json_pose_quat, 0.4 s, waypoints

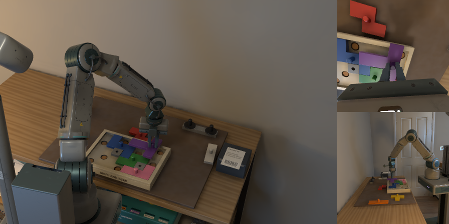R 474 -170 98, 1 0 -100, 13 -99 0, 15. Base. Camera -980 -472 1363, 79 14 -59, 21 -98 6
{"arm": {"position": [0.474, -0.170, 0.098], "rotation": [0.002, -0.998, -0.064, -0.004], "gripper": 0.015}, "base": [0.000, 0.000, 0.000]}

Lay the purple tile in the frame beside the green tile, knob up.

{"arm": {"position": [0.453, -0.193, 0.089], "rotation": [-0.002, -0.998, -0.068, -0.002], "gripper": 0.008}}
